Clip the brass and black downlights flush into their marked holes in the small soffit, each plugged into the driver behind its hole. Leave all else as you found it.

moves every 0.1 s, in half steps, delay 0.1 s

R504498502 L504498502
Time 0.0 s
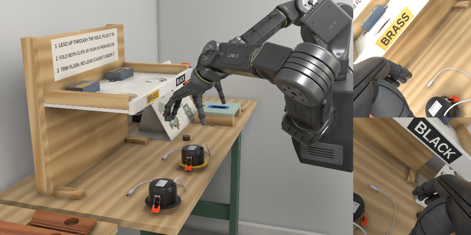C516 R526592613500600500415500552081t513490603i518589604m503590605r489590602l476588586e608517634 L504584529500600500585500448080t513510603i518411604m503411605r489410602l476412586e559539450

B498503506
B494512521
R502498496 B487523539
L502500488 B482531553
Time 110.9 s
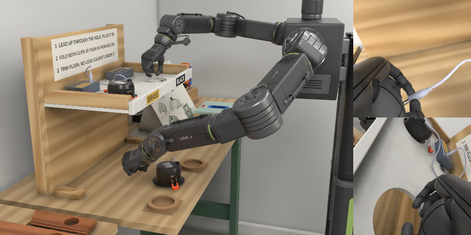C516 R477574625490599508438500422014t514521591i514558591m505536563r492534556l482533550e549534692 L466631557504583555599506484001t515472590i516454591m505462553r492465547l482466543e545569489

L532428598571496499500
L534434606572492497500
L536440612570488496500
L538444615571486494500
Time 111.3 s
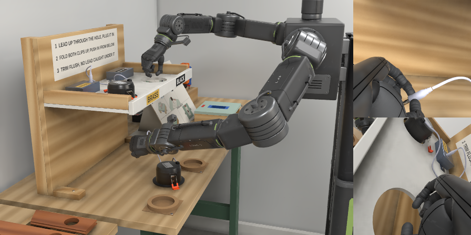C516 R477574625490599508438500422014t514521591i514558591m505536563r492534556l482533550e549534692 L471619573504556583599510489001t515472590i516454591m505462553r491464547l482465543e549576490

L538446620571486494500
L537446622571486494500
L533446622566484494500
L527444621564484495500
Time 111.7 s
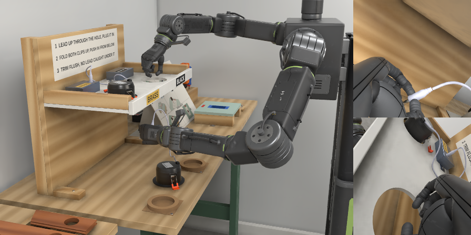C516 R477574625490599508438500422014t514521591i514558591m505536563r492534556l482533550e549534692 L477609592498521598600509500001t515472590i516454591m505462553r491464547l481465543e556594500

L518438620557486494500
L508434622552488496500
L500430615545490497500
L497428605538492497500
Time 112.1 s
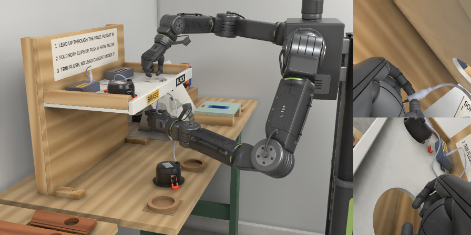C516 R477574625490599508438500422014t514521591i514558591m505536563r492534556l482533550e549534692 L479599612491488599599504510001t515472590i516454591m505462553r491464547l481465543e562611522

L496428577528494499500
L498426546517496498500e461492531
L500442521t501494497i501505498e455482494
L502464505t500496499i501504499e465484484
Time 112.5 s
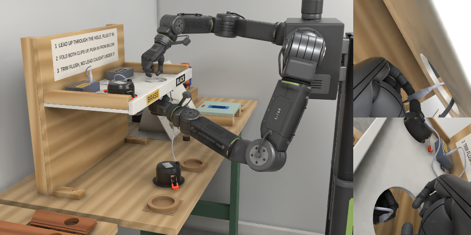C516 R477574626490599507438500422014t514521591i514558591m505536563r492534556l482533550e549534692 L478587626487470595599501514001t515472590i516454591m505462553r491464547l481465543e561615539

Lt500497499m500500501r500500501l501501501e484492492
Lm500500502r500500502
Ll501501502
hold
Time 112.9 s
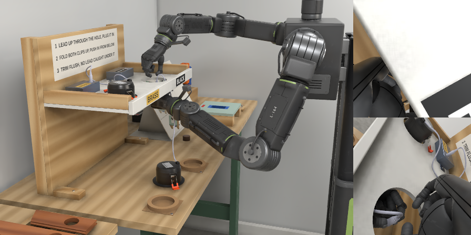C516 R477574625490599508438500422014t514521591i514558591m505536563r492534556l482533550e549534692 L478583627486469594599500515001t514472590i516453592m505462554r491464548l482465543e557613537

L503498499
R504502500
R509512500
R515524501500502500500
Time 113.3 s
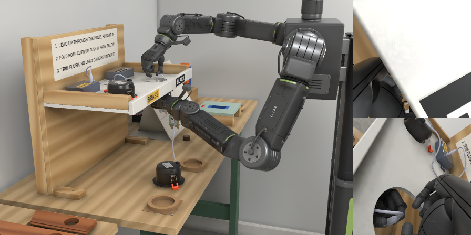C516 R477574625490599507438500422014t514521591i514558591m505536563r492534556l482533550e549534692 L478582627486469594599500515002t514472590i516453592m505462555r491464549l482466545e557613536

R515530501e506508510
R512530502
R508528502
R504524500
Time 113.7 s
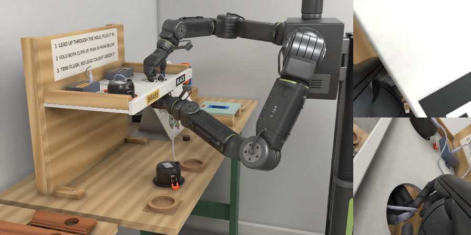C516 R478578625490599507437500422013t513521591i514558591m505536563r492534556l482533550e549536693 L478582627486469594599500514002t514472590i516453592m505462555r491464549l482466545e557613537

hold
Rt503499500
Rt503497501
Rt502497501
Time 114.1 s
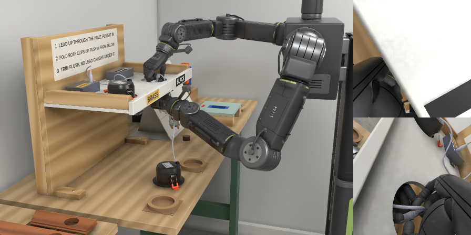C516 R478581625491599508437501422011t514523590i514558591m505536563r492534556l482533550e549537693 L478583627486469594599500515002t514472590i516454592m505462555r491464549l482466545e557613537

R507500504t502496501
Rt502495501
Rt501501501i500496500
Ri501495500
Rt501502500i501495500
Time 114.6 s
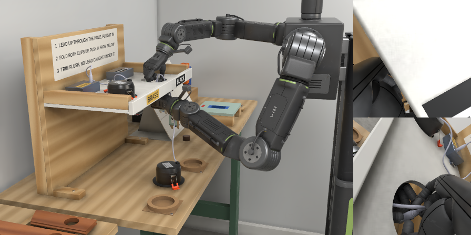C516 R478581625491599508437501422010t514524590i514557592m505536563r492534556l482533550e549537693 L478582627486469594599500515002t514472590i516454592m505462555r491464549l482466545e557613537

Rt501502500i501495500
Rt500501500i500495500
Rt500501500i500495500
Rt500501500i500495500
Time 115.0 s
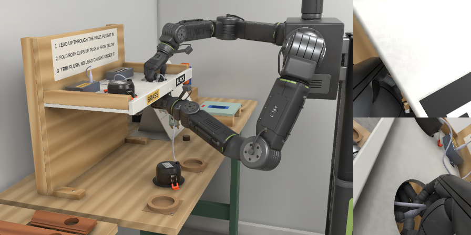C516 R479582626491599508437500422003t514528590i515550592m505536563r492534556l482533550e549537693 L478582627486469594599500515002t514472590i516454592m505462555r491464549l482466545e557613537

Rt500498500i500499500
Rt501501499i501498498m500500499r500500499l500500499
Rt501504498i501495497m500500497r500500497l500500498
Rt501506497i501494496l501500498
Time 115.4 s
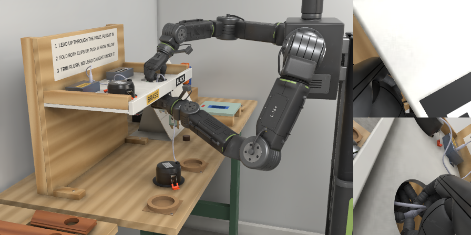C516 R478582626491599508437500422002t514528590i515549592m505536562r492534555l482533550e550537693 L478582627486469594599500515002t514472590i516454592m505462555r491464549l482466545e557613537

Rm500500497l501500498
Rt500506498i501493497m500500497r500500498l501501498
R503498499r500500498
Rm500500497r500500498l500500498
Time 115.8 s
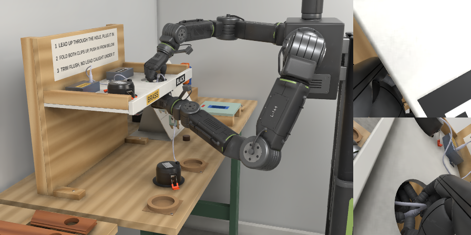C516 R479582626490599508437500422000t515529589i515548591m505536558r492534552l483533547e550537693 L478582627486469594599500515002t514473590i516454592m505462555r491464549l482466545e557613537

Rt501505498r500500498l500500498
Lm500501501
Rm500500498r500500498l500500498 Lt500499500i499499500m500501502r500501501l500500501
Lt500510503i498487502m500501504r500502503l500500502
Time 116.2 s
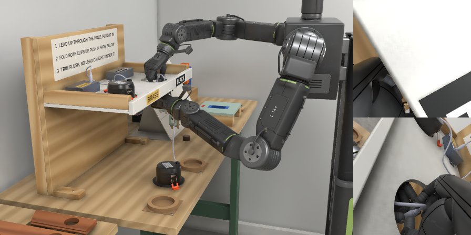C516 R479582626490599508437500422000t515529590i515548592m505536556r492534550l482533545e549537693 L478582627486469594599500515002t514473590i516454592m505462555r491464549l482466545e557613537

Lt499517503i497477502m500500505r500503504l500501503
Rm500501499r500501499l500501499 Lt499517502i498478501m500500505
Rt500503499i501496498m500501499 Lt499512500i499486500m500500504r500500502
Rt500501499i501497498 Ll500500501
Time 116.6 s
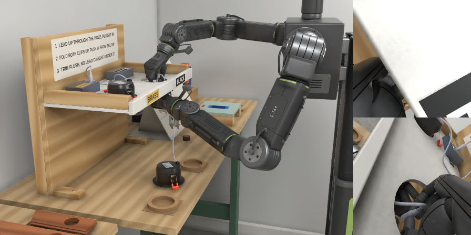C516 R479582626490599508437500422000t515529590i515548592m505537554r492534548l482534544e550537693 L478582627486469594599500515026t513487594i513434594m505463560r491467553l482467547e557613537

Rm500500501r500501500l500500501 Lr500500501l500500501
Rt500502499m500500502r500501501 Lr500500501l500500501
Lr500500501l500500501
Le496500500
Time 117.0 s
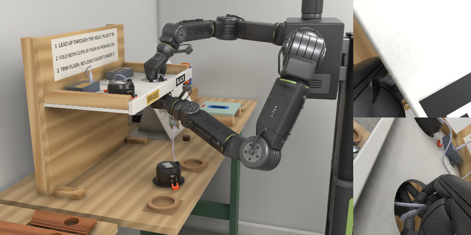C516 R478582626491599508437500422002t514528590i516547591m505537554r492535548l482534544e549537693 L478582627486469594599500515035t513493593i513428594m505464563r492467554l482467549e557613537

Lr500499501l501500501e488496493
Le479490484
Le467480473
Le454468462
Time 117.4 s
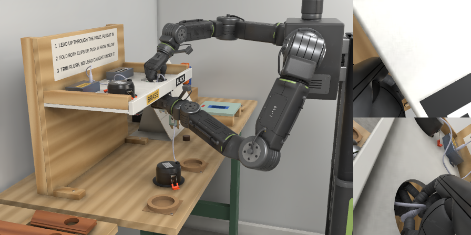C516 R479582626491599508437500422002t514528590i516547591m505537555r492535549l482534544e549537693 L478582627486469594599500515035t513493593i513428594m505463563r492466555l482467550e556612535

Le445458455
L505508482e463464454
L508520464499500502500e493482453
L515534447491504504500e512486443
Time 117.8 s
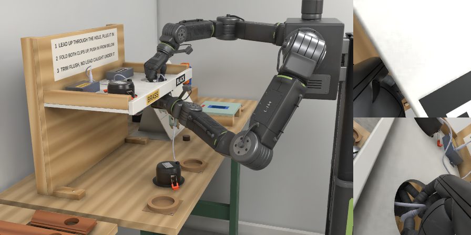C516 R478582626490599508437500422002t514528590i516547591m505537555r492535549l482534544e550537693 L478583627486469594599500515035t513493593i513428594m505464563r492466555l482467550e549607529

L521542439483506507500e518482432
L528552434467512512500
L534560432456516515500
L536564431445520518500
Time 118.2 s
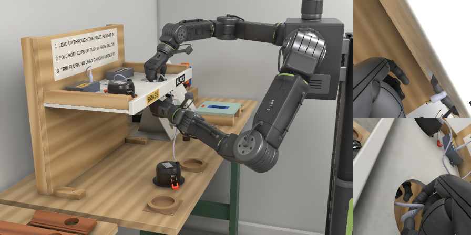C516 R479582626490599508437500422002t514528590i516547591m505537555r492535549l482534544e550537693 L481590617489477597599504512035t513493593i513428594m505463563r492466555l482467550e551604518

L538564432441520518500
L536560433436520518500
L534554436436518518500e526464442
L529544441435516516500e550498465
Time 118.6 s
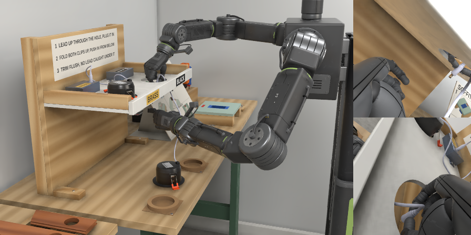C516 R478582625490599508437500422002t514528590i516547591m505537555r492535549l482534544e550537693 L487601606501508600599516498035t513493593i513428594m505463563r492466555l482467550e552594502

L524538442434514513500e554512479
L517532441433510512500
L512528443432508509500
Rt502503500i500498499m500500501r500500501l501500501 L511526445432506509500
